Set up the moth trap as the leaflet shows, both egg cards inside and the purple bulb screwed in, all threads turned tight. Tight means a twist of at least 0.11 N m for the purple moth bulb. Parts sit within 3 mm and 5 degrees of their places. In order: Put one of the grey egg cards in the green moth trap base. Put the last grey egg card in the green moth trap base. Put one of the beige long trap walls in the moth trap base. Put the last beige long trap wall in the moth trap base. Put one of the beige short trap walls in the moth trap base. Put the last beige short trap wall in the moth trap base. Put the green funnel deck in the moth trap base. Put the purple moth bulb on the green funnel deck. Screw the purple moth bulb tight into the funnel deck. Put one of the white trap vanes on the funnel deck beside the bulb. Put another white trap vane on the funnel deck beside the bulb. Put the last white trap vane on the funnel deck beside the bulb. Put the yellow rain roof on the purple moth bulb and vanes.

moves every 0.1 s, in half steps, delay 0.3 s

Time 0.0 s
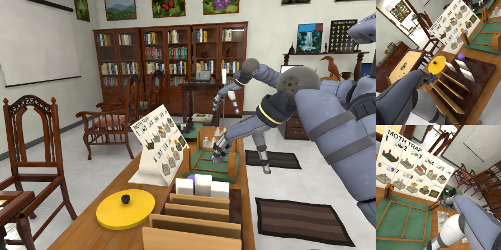C517 R542561504500600500418500558096t515488623i521606624m504606625r487607622l472604602e624537536 L531563374500600500582500442096t515512623i521394624m504394625r487393622l472396602e584569311

hold
R500496500 L500496500
R500486500e500486500 L500486500e500486500
R500472500e500472500 L500472500e502472501
R502460501e500460500 L502460501e503460499
R503452499e500454500 L503452499e498454499
R500448500e498452499 L500448500e493454501
R500452500e498454499 L500450500e495454502
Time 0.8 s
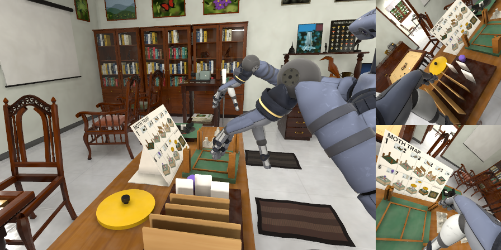C517 R542557504500600500418500558096t515488623i521606624m504606625r487607622l472604602e624534536 L531559374500600500582500442096t515512623i521394624m504394625r487393622l472396602e584565311

R500454500e500454500 L500454500e498454499
R500460500e500460500 L500460500e500460500
R502462501e500462500 L500462500e500462500
R500466500e500464500 L500464500e503464499
R500462500e500462500 L500462500e500462500
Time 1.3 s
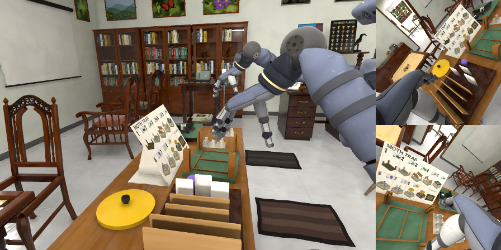C517 R542543504500600500418500558096t515488623i521606624m504606625r487607622l472604602e624521536 L531546374500600500582500442096t515512623i521394624m504394625r487393622l472396602e583553311

R500462500e500462500 L502462501e500462500
R502462501e500462500 L502462501e500462500
R502462501e500462500 L500462500e500462500
R500464500e500464500 L500464500e502464501
R500472500e502468501 L500472500e507468499
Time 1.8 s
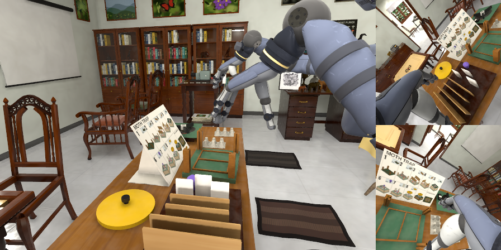C517 R542533504500600500418500558096t515488623i521606624m504606625r487607622l472604602e624511536 L531535374500600500582500442096t515512623i521394624m504394625r487393622l472396602e583542311

R500486500e502480501 L500486500e506480501
R500496500 Le504494500
hold
hold
hold
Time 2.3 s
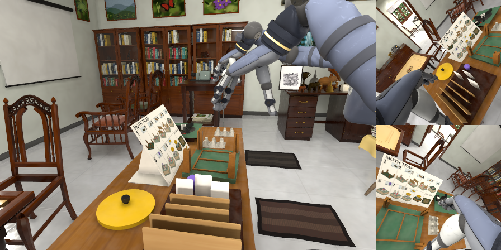C517 R542526504500600500418500558096t515488623i521606624m504606625r487607622l472604602e624502536 L531528374500600500582500442096t515512623i521394624m504394625r487393622l472396602e584534311

hold
B504500503
B515500511
B529501521
L491502504 B542501530
B552502536
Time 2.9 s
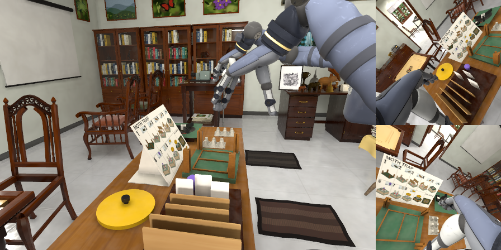C517 R542526504500600500418500558096t515488623i521606624m504606625r487607622l472604602e624502536 L531528374500600500582500442096t515512623i521394624m504394625r487393622l472396602e584534311

R492504502 B557502540
B559502541
B557502540
L504500497 B551502537
B541501529
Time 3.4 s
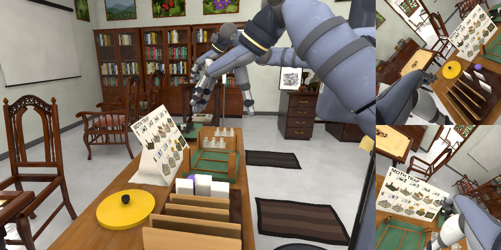C517 R512527502500600500412500548096t515488623i521606624m504606625r487607622l472604602e590502544 L517528371500600500588500452096t515512623i521394624m504394625r487393622l472396602e577534315

B528501519
L507496499 B514500510
R512494500
hold
hold
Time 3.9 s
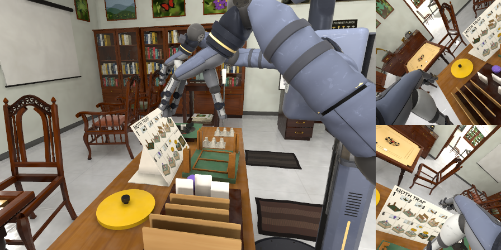C517 R481527496501600500407501537096t515488623i521606624m504606625r487607622l472604602e554502547 L502529367500600500593500463096t515512623i521394624m504394625r487393622l472396602e569534319

hold
L495502502
hold
hold
hold
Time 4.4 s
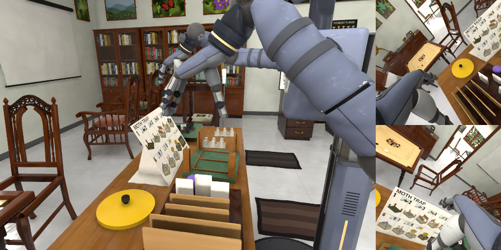C517 R481526496500600500407500536096t515488623i521606624m504606625r487607622l472604602e553502547 L503528367500600500593500464096t515512623i521394624m504394625r487393622l472396602e569534319

L500500500
L498506499498506499500
L496514498496514495500
L495520497495522493500
L493526496493528492500
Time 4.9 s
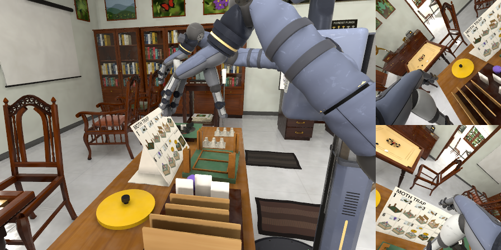C517 R481526496500600500407500536096t515488623i521606624m504606625r487607622l472604602e553502547 L503528367500600500593500464096t515512623i521394624m504394625r487393622l472396602e569534319

L494536494491536491500
L492542493492542489500e495504502
L490548492494548490500
L491554491496552491500
L491558491498554492500
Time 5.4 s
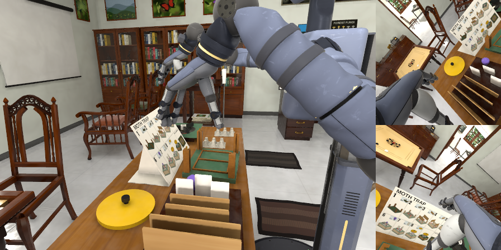C517 R481526496500600500407500536096t515488623i521606624m504606625r487607622l472604602e553502547 L501535366506600494582491444096t515512623i521394624m504394625r487393622l472396602e569533319

L492560489501556494500
L492562489505556496500
L494564490507554499500
L496562491511550501500
L497558489512546502500
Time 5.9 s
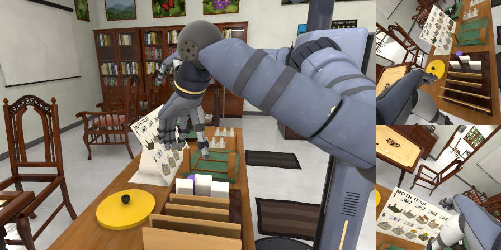C517 R481526496500600500407500536096t515488623i521606624m504606625r487607622l472604602e553502547 L499550363510599487544484412096t515512623i521394624m504394625r487393622l472396602e567533319

L499554490511540504500
L500550491511534504500
L502544492510528503500e498498499
L502536492509522505500e499494497
L503526495507516504500
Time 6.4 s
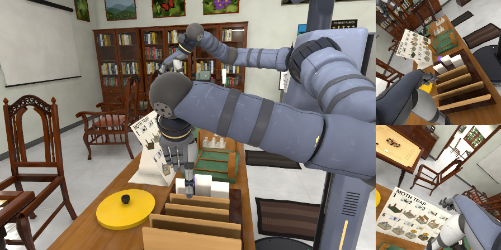C517 R481526496500600500407500536096t515488623i521606624m504606625r487607622l472604602e553502547 L498567360504600493501493400096t515512623i521394624m504394625r487393622l472396602e566534319

L502514496504510502500
L501506498502506501500
L500502500
hold
hold
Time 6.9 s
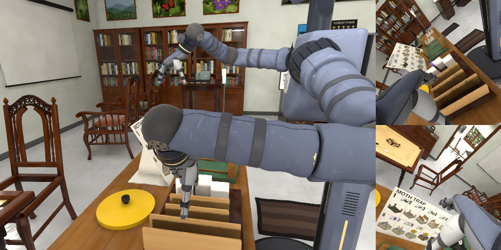C517 R481526496500600500407500536096t515488623i521606624m504606625r487607622l472604602e553502547 L498575359500600500483500402096t515512623i521394624m504394625r487393622l472396602e565533319

hold
Lr500502500
Li501500500m501500500r500520501l501508504
Li502500500r501551487l503537506
Li502500500m502500500r502562457l507561486
Lr502541448l506552460
Ll504525456
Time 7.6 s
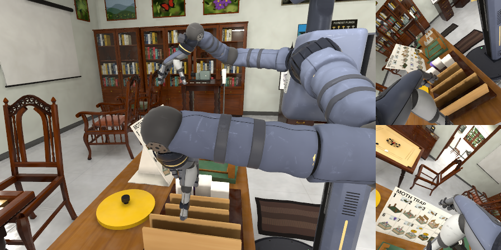C517 R481526496500600500407500536096t515488623i521606624m504606625r487607622l472604602e553502547 L498576359500600500481500402096t515512623i522395624m505394625r487407623l472401605e565533319

Ll501504474
hold
R501502503t500504501i500496501m500496500r500496500l500497502 L500506500t500496501i500507501m500504500r500500497l500499495
R508508511500504500500t500509501i500491501m500494500r500493500l500495503 L500538500t500488501i500515501m500512500
R515516522500508500500t500510503i500494502 L499572502i501514501m500512500
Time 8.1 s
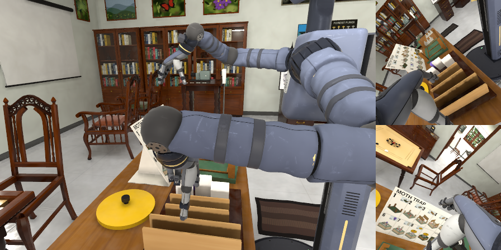C517 R481526496500600500407500536096t515488623i521606624m504606625r487607622l472604602e553502547 L498576359500600500481500402096t515512623i523394624m506394625r490460569l479462564e565533319

R528530541500514500500t500504500i500497500r500498500l500498501 L501586503t500487500i501511500m500512500
R541542559500518500500t500502500i500497500m500495500r500495500l500497502 L502582501t500488500i500511500m500512500e500510504
R548550570500522500500t500501499i500498499m500495500 L502550501t500487500i500511500m500512500
R551554574500524500500t500503500m500499500l500498501 L502516501t500487500i500511500m500512500
R551554574500524500500t500515501i500494501m500496500 Lt500489500i500512500m500512500
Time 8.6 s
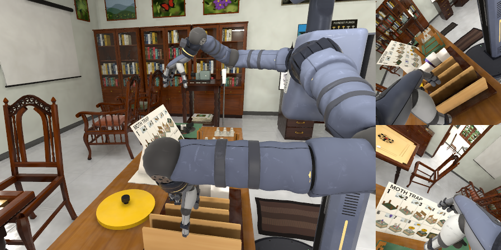C517 R486531502500600500410500544087t515497625i521597626m504600625r488600622l472599605e556504551 L498591359501600500481500402072t515497624i524412626m506409625r490460567l478461560e565536320

R549554573499524497500t500499500i500499500m500499500 Lt500490500i500513500m500512500
R549554573501524498500t500496499 Lt500491500i500508500m500512500
R551554574500524500500 Lt500491500i500506500m500505500
R551552574500524500500 Lt500497500m500505500
R551552574501524498500t500499500 Lt500497500m500503500
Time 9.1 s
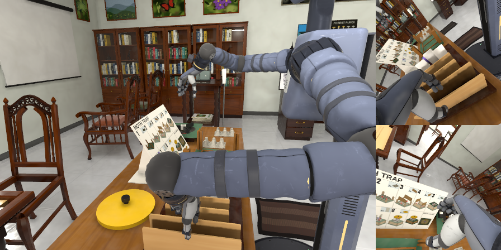C517 R499546522500600500422500562076t515503625i521593626m504595625r488596622l472596606e570512565 L498596359500600500481500402034t515479624i524432626m506429625r490460567l478461560e565536320

R549554573501524498500 Lt500499500i500502500m500501500
R549554573500524500500 Lt500493499i499504499m500503499r500499498l501500499
R549554573500524500500 Lt500498500i500501500m500501500r500500499l501500500
R551554574500526500500 Lt500499500i500499500
R552554572500524500500 Lr500500501
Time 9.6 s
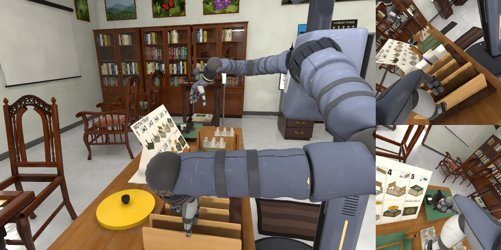C517 R513561543500600500438500579082t515498624i521595625m504595625r488596622l472596606e587518575 L498595359500600500481500402022t515473624i524437626m506435625r490460566l478461560e565536321

R551554574501524498500
R549554573501524498500
R549552573500524500500
R551552574500524500500
R551554574500524500500
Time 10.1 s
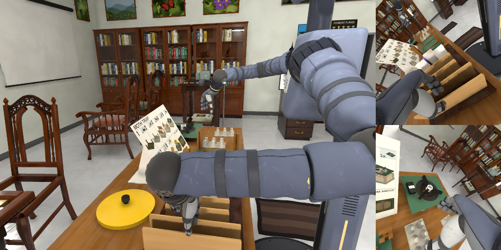C517 R526576563500600500458500591082t515498624i521595625m504595625r488596622l472596606e605522581 L498595359500600500481500402019t515470624i524436626m506436625r490460566l479461560e565536321

R551554574500526500500
R549554573502526501500
R549554573502524501500
R549552573500524500500
R551552574500524500500
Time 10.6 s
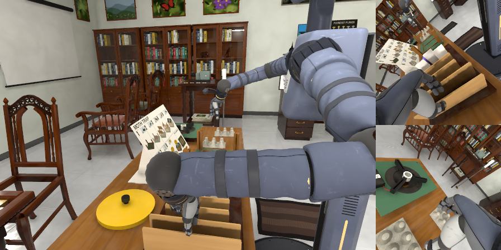C517 R540590583500600500481500598082t515498624i521595625m504595625r488596622l472596606e619523582 L498595359500600500481500402019t515470624i524436626m506436625r490460566l479461560e565536320

R552554572500524500500
R549552568500522500500
R543546563500522500500
R531534547502516501500
R519520529503510499500
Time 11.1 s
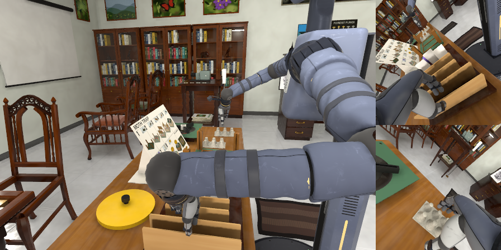C517 R553605603500600499503501600082t515498624i521595625m504595625r488596622l472596606e626523582 L498595359500600500481500402019t515470624i524436626m506436625r490460566l479461560e565536320

R508508514
hold
R500500500500500500500
hold
R500502500
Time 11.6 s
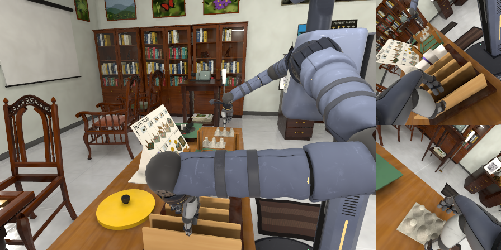C517 R560612613500600500514500599082t515498624i521595625m504595625r488596622l472596606e627525582 L498595359500600500481500402019t515470624i524436626m506436625r490460566l479461560e565536320

R501512503
R502524505
R502538505
R501546503t500504500i500496500m500496500r500496500l500497501
R500538500t500505500i500495500m500495500r500495500l501496502
R500526500t500505500i500495500m500495500r500495500
Rt500505500i500495500m500495500r500495500l500493502
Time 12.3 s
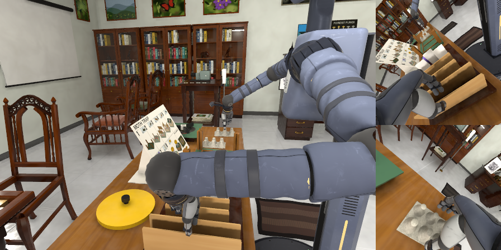C517 R560617613500600500514500599082t515498624i521595625m504595625r488596622l472596606e625527581 L498595359500600500481500402019t515470624i524436626m506436625r490460566l479461560e565536320

Rt500505500i500495500m500495500r500495500l500492501
R500500500t500505500i500495500m500495500r500495500l500493501
Rt500505500i500495500m500495500r500495500l500495500
Rt500499500i500495500m500501500r500495500l500495500
Rt500503500i500499500m500499500r500496500l500499500
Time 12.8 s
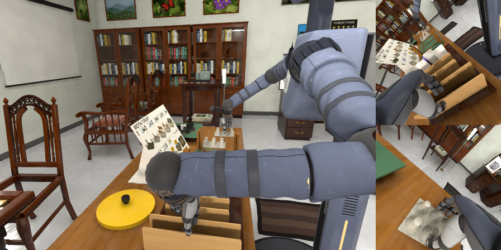C517 R560623614500600500514500599067t515506624i521587625m504588625r488588622l472587609e623530580 L498595359500600500481500402019t515470624i524436626m506436625r490460566l479461560e565536320

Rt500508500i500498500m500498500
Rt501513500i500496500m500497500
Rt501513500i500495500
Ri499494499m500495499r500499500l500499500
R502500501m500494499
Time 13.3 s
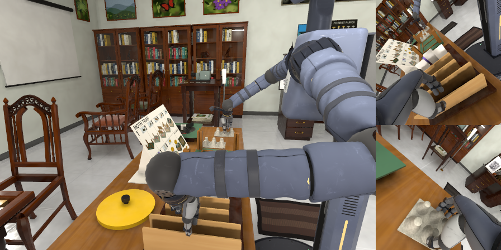C517 R560623614500600500514500599063t515507624i521584625m504587625r488581622l472582609e623530580 L498595359500600500481500402019t515470624i524436626m506436625r490460566l479461560e565536320

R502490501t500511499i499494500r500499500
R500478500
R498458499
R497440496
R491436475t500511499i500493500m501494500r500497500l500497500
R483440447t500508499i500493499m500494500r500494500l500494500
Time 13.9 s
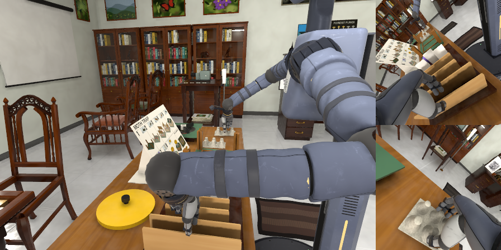C517 R560621614500600500514500599061t515509624i521583625m503587625r488580622l472581609e624529581 L498595359500600500481500402019t515470624i524436626m506436625r490460566l479461560e565536320

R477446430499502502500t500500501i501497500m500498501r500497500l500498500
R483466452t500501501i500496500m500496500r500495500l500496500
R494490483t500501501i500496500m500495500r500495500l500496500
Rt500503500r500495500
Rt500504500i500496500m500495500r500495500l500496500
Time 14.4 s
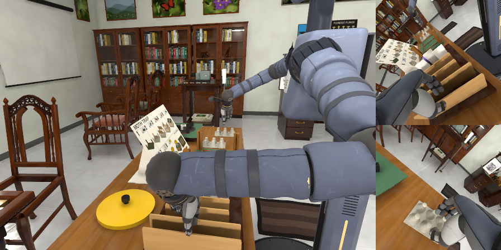C517 R557605604499600500514500599037t515523623i521573625m504578625r488575622l472577609e627524582 L498595359500600500481500402019t515470624i524436626m506436625r490460566l479461560e565536320

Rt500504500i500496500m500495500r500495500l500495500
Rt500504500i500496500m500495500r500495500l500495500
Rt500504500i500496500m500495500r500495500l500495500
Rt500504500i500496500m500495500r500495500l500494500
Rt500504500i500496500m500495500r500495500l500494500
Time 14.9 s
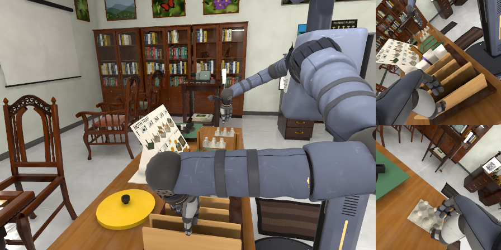C517 R556604602499600500515500599028t515526624i521568625m504570625r488568622l472571609e627524582 L498595359500600500481500402019t515470624i524436626m506436625r490460566l479461560e565536320

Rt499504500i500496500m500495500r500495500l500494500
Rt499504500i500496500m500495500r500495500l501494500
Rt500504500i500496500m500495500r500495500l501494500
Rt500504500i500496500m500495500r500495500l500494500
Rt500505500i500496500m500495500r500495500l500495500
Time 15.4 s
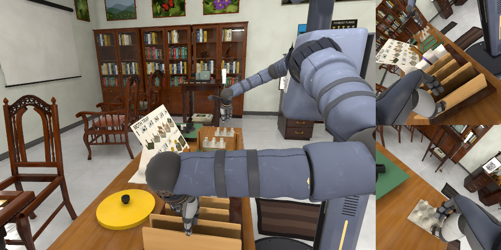C517 R556604602499600500515500599015t515532624i521561625m504563625r488560622l472562609e627524582 L498595359500600500481500402019t515470624i524436626m506436625r490460566l479461560e565536320

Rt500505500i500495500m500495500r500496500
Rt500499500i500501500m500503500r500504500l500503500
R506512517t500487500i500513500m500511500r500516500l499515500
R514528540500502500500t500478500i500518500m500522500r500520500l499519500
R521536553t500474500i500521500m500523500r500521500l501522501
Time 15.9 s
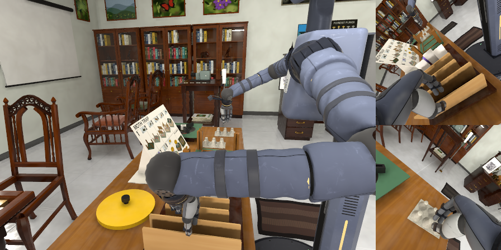C517 R556604602499600500515500599001t515539625i521555625m504555625r488552622l472554610e627524582 L498595359500600500481500402019t515470624i524436626m506436625r490460566l479461560e565536320

R518536554501502498500t500473500i500527500m500524500r500522500l501524499
R512524536t500479500i500523500m500518501r500517501l499522497
R505510512m500513500r500515500l500513496
Rr500510499l501506497
Rm500503499r500506499
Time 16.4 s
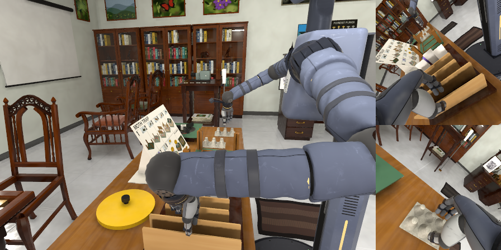C517 R559611612500600500516500599056t515511625i521581626m504582625r488580622l472582611e627525582 L498595359500600500481500402019t515470624i524436626m506436625r490460566l479461560e565536320

hold
hold
hold
hold
hold
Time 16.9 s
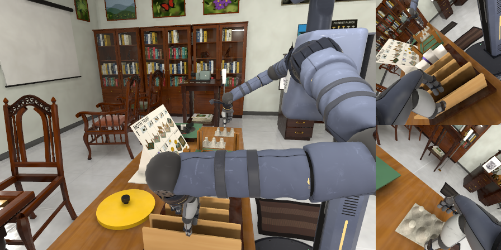C517 R560612613500600500516500599082t515498625i521595625m504595625r488596622l473593608e627525582 L498595359500600500481500402019t515470624i524436626m506436625r490460566l479461560e565536320

R500512500
R499526502499500502500
R499540502
R502546501t500502500i500496500m500496500r500496500l499495501
R501538498t500503500i500495500m500495500l499494501
R500524500i500495500m500495500r500495500l499495501
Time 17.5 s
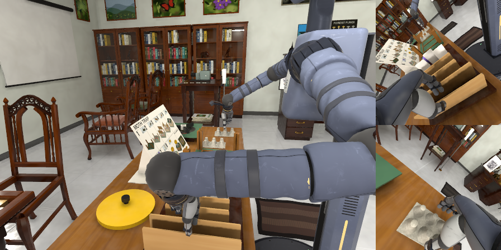C517 R560616613499600500516500599082t515498625i521595625m504595625r488596622l473593608e626527581 L498595359500600500481500402019t515470624i524436626m506436625r490460566l479461560e565536320

R500512500t500503500i500495500m500495500r500495500l499500499
Rt500503499i500495500m500495500r500495500l499502499
Ri500495500m500495500r500495500l499503498
Rt500504500i500495500m500495500r500495500l499503498
Rt500506500i500495500m500495500r500495500l499504498
